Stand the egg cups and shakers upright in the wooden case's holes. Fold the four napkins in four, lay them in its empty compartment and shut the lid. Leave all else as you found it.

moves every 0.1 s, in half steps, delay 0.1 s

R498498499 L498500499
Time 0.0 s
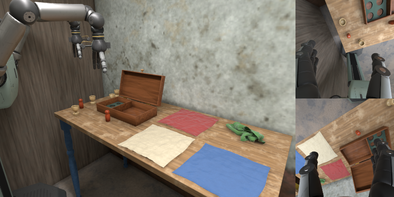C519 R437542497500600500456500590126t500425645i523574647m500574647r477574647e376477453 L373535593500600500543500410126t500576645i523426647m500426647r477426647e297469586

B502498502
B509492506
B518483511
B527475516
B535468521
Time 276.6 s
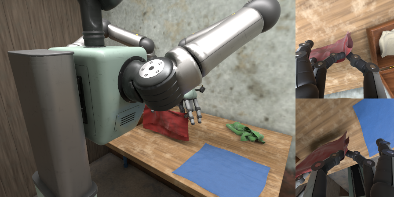C519 R542591449497600498543500410000t500491643i523578645m500507645r477590640e578490391 L501591484497600498457500590000t500511643i523422645m500494643r477422645e440492513

R500500497500488500500 L497500500500488500500
R500500497500490500500 L494500500500488500500
R499500496500490500500 L494502500501488502500
R499500496500490500500 L496502498501488502500
R499500496500488500500 L497500500500488500500
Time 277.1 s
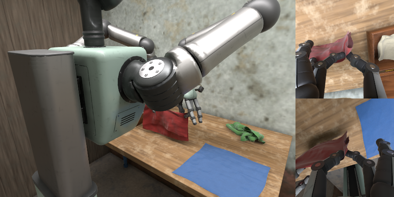C519 R542591449497600498552500415000t500490643i523578645m500507645r477590640e578490391 L501591484497600498448500585000t500511643i523422645m500494643r477422645e440493514

R499500496500488500500 L496500501500488500500
R499500496500488500500 L494500500501488502500
R500500494500490500500 L494500500501488502500
R500500494500490500500 L497500500500488500500
R500500494500488500500 L496500501500488500500
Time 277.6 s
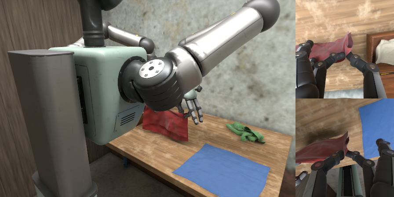C519 R541591449496600498561500421000t500490643i523578645m500506645r477590640e578490391 L501592483497600498439500580000t500511643i523422645m500494643r477421645e440493514

R500502494500488500500 L494500502501488502500
R500502494500490500500 L494502502501488502500
R500500494500490500500 L496502501501486502500
R500500494500488500500 L496500501501486502500
R501500492500488500500 L494500502501486502500
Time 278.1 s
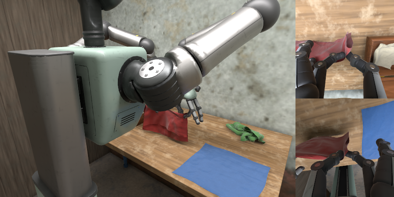C519 R541592449496600498569501427000t500489644i523578645m500506644r477590640e578490391 L501592483497600497432500573000t500511643i523422645m500494643r477420644e440494514

R501502492500488500500 L494500502500486500500
R501502492497488500500 L494500502500486500500
R501502492497488500500 L493500504501484502500e497496500
R501500492499488498500 L494502505501484502500
R502500490500488500500 L494502505501484502500t500484492
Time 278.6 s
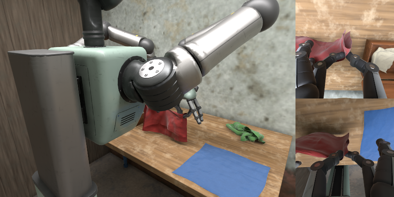C519 R541592449496600498576502435000t500488644i523578645m500504644r477590640e578490392 L500592482497600497425500566000t500510643i523422645m500493644r477418643e440494515

R502502490500488500500e497494497 L493500504501484502500
R502502490499488498500t500520490 L494500505501484502500
R501502489497488500500 L492502506501482502500
R501502489497488500500 L492502506501482502500
R502502487497488500500t500521490m500478486 L494500508501480502500
